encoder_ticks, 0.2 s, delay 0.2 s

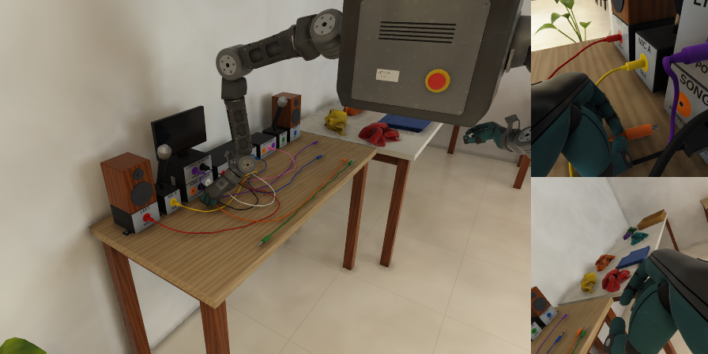R joints -33 46 -12 134 67 -15 26, 345 -98 309, 8 89 -44, 99 -2 15, 9, tips 18 30 106, 18 64 108, 7 43 75, -10 40 66. L joints -33 77 -54 86 44 -52 -133, -83 656 14, 2 47 -88, 100 -4 1, 0, tips 18 -36 106, 19 -52 108, 6 -44 67, -10 -40 59. Torso joints 551. Base. Camera -904 -204 726, 72 52 -46, 58 -82 -1
1674,2572,1911,3575,2811,1881,2349,9,18,30,106,18,64,108,7,43,75,-10,40,66,1676,2920,1428,3026,2552,1461,536,0,18,-36,106,19,-52,108,6,-44,67,-10,-40,59,551,0,0,2048

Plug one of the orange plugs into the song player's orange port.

1674,2572,1912,3576,2810,1880,2349,9,18,30,106,17,64,108,7,43,75,-10,40,66,1661,2959,1425,3070,2559,1466,559,1,18,-38,105,20,-49,106,6,-44,67,-10,-41,59,551,0,0,2048
